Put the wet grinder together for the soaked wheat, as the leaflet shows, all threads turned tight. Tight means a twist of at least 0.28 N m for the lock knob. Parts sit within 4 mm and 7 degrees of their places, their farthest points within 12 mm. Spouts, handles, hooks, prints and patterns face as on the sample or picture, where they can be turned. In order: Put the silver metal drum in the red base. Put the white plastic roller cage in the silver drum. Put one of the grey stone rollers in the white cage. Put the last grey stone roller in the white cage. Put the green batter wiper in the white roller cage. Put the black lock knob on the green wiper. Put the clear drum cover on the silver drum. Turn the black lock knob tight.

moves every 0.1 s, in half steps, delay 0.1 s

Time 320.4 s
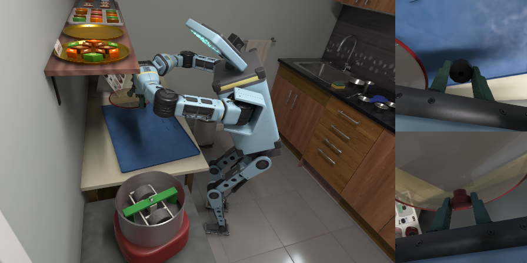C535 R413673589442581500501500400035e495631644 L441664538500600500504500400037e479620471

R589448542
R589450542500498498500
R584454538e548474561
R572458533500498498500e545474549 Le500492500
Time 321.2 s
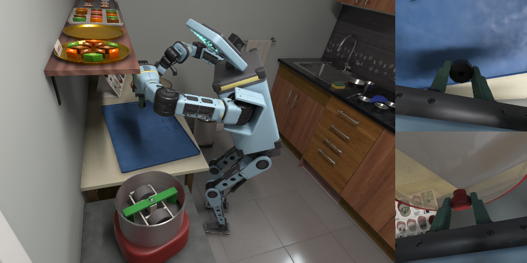C535 R442656602442582498503500400035e512621669 L441664538500600500504500400037e479619471

R500500500
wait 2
B500503504
B500508512
B500513521
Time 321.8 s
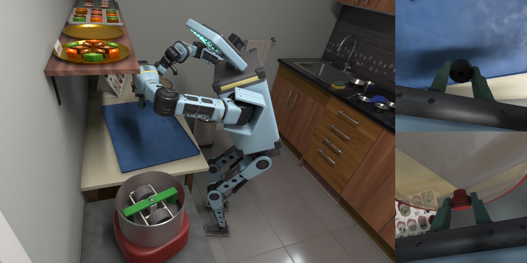C535 R442656602442582498504500400035e512621668 L441664537500600500504500400037e480619471

B499518529
B499523536
B498527542
B498530548
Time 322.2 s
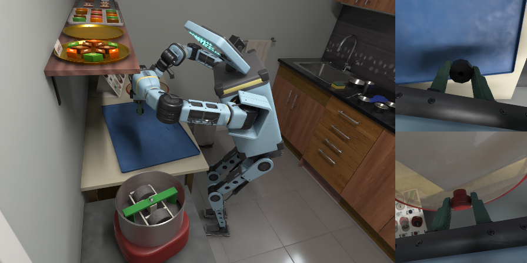C535 R438656587443582494511500401035e502621655 L442664522500600500511500401037e486619455

B498533553
B498535557
B498536558
B497537560
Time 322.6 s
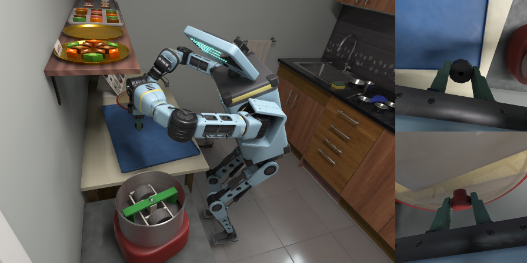C535 R434656552444582486525500403035e486621628 L447664488500600500525500403037e501619428

B497536558
B497535558
B498534555
B499531550
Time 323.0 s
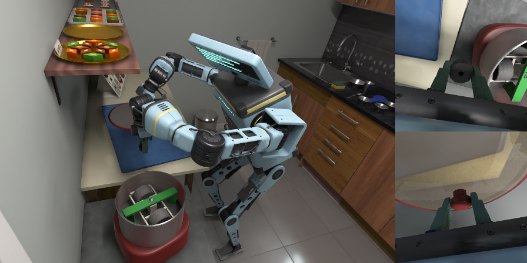C535 R436656509447582476542500409035e474621594 L460664449500600500542500409037e524619400

B499528545
B499524538
B499520532
B499515524
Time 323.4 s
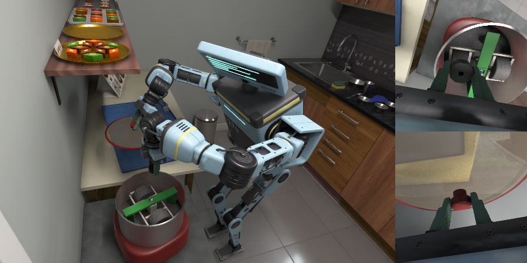C535 R443656475451582469555500416035e468621566 L475664419500600500555500416037e545619381

B499509516
B500504507
hold
hold
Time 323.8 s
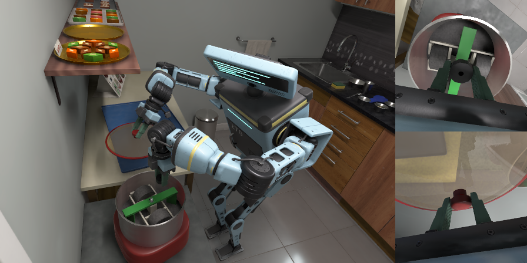C535 R448655461453582466560501420035e467621555 L484664407500600500560500420037e553619374

hold
hold
L493504489
L481510479
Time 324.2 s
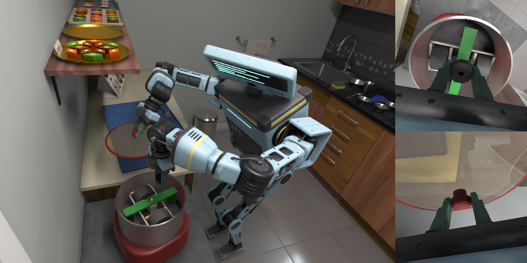C535 R448656461454582466560500420035e467621556 L484664407500600500560500420037e553619375

L470518468
L466522464500502500500
L476534472
L487542485
